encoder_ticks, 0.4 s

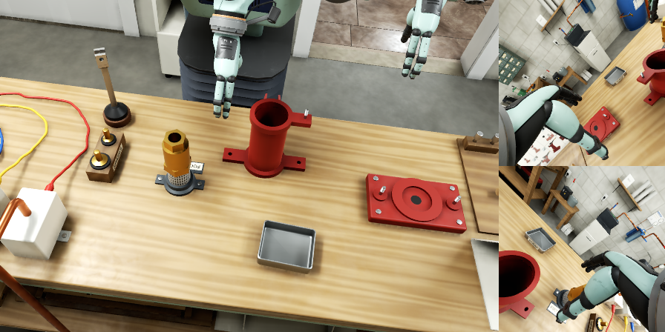R joints 131 38 -87 107 -130 98 -110, 482 46 229, 0 0 -100, 100 -2 0, 81, tips 13 -8 104, 18 87 105, 3 87 105. L joints 2 95 56 125 134 -115 78, 387 366 310, 0 0 -100, -100 0 0, 81, tips 13 10 103, 18 -89 104, 3 -89 105. Torso joints 158. Base. Camera 1055 132 803, -59 -3 -81, -14 99 7
3533,2477,1057,3265,570,3168,797,81,13,-8,104,18,87,105,3,87,105,2072,3129,2681,3475,3577,739,2936,81,13,10,103,18,-89,104,3,-89,105,158,0,0,2048

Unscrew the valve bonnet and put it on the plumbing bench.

3555,2445,1022,3220,573,3252,882,68,13,-1,105,18,80,106,3,80,105,2072,3129,2680,3475,3576,740,2935,81,13,10,103,18,-89,104,3,-89,105,158,0,0,2048
